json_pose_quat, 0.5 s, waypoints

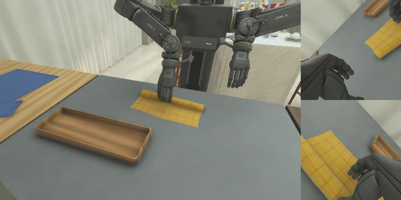R 535 -66 39, -12 0 -99, 99 6 -12, 45, tips 12 10 104, 18 68 105, 4 68 105, -11 69 102, -24 70 92. L 453 158 103, 0 0 -100, -100 5 0, 46, tips 12 -10 104, 18 -69 105, 3 -69 106, -11 -69 102, -23 -70 92. Base. Camera 1111 38 403, -79 -26 -55, -31 95 0
{"right": {"position": [0.535, -0.066, 0.039], "rotation": [0.046, -0.683, -0.728, 0.042], "gripper": 0.045, "thumb": [0.012, 0.010, 0.104], "index": [0.018, 0.068, 0.105], "middle": [0.004, 0.068, 0.105], "ring": [-0.011, 0.069, 0.102], "little": [-0.024, 0.070, 0.092]}, "left": {"position": [0.453, 0.158, 0.103], "rotation": [0.000, 0.688, -0.726, 0.000], "gripper": 0.046, "thumb": [0.012, -0.010, 0.104], "index": [0.018, -0.069, 0.105], "middle": [0.003, -0.069, 0.106], "ring": [-0.011, -0.069, 0.102], "little": [-0.023, -0.070, 0.092]}, "base": [0.000, 0.000, 0.000]}

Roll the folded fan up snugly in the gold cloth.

{"right": {"position": [0.518, -0.065, 0.042], "rotation": [0.013, -0.681, -0.732, 0.012], "gripper": 0.046, "index": [0.018, 0.069, 0.105]}, "left": {"thumb": [0.013, -0.010, 0.104]}}
